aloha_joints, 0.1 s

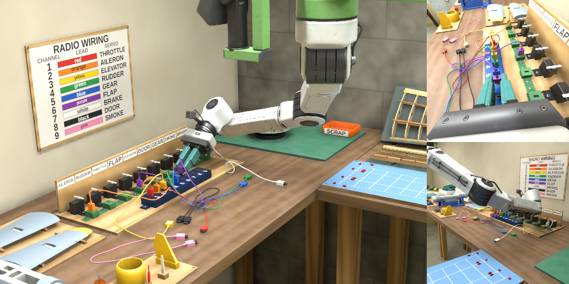R joints 61 57 -89 59 -63 80 -106, 838 -53 74, -1 82 -57, 100 6 6, 17. Torso joints 506. Base. Camera -406 1360 756, 59 -74 -31, -79 -61 -3
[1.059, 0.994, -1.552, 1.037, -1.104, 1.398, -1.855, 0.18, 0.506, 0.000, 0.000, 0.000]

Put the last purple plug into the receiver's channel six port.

[1.080, 0.966, -1.551, 1.042, -1.116, 1.377, -1.908, 0.00, 0.506, 0.000, 0.000, 0.000]
